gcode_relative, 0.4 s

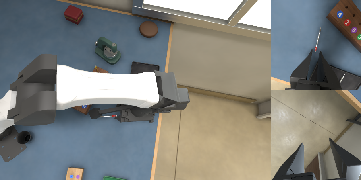R 399 -296 879, 2 2 -100, 11 99 2, 75. L 372 110 785, -21 15 -97, 55 83 1, 20. Camera 310 12 1372, 26 20 -94, 77 -63 8

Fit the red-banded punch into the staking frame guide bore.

T2 G91 G1 X-4.2 Y1.8 Z-11.2 A1.0 B1.1 C0.8 S20.4
